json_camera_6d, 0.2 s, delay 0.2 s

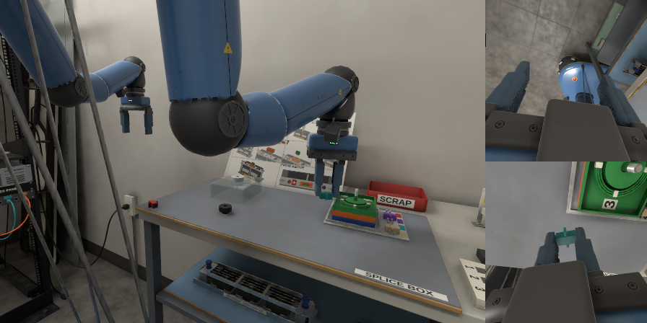R 185 63 555, -3 98 20, 99 6 -16, 26. L -393 -116 937, -3 98 20, 94 9 -32, 94. Base. Camera 261, 3 -98 -20
{"right": {"position": [0.185, 0.063, 0.555], "rotation": [0.166, -0.190, 0.968, 0.986, 0.064, -0.157], "gripper": 0.026}, "left": {"position": [-0.393, -0.116, 0.937], "rotation": [0.334, -0.177, 0.926, 0.942, 0.093, -0.322], "gripper": 0.094}, "base": [0.000, 0.000, 0.000]}

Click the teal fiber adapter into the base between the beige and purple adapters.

{"right": {"position": [0.280, 0.067, 0.556], "rotation": [0.347, -0.178, 0.921, 0.937, 0.098, -0.334], "gripper": 0.016}, "left": {"position": [-0.393, -0.116, 0.937], "rotation": [0.334, -0.177, 0.926, 0.942, 0.093, -0.322], "gripper": 0.094}, "base": [0.000, 0.000, 0.000]}
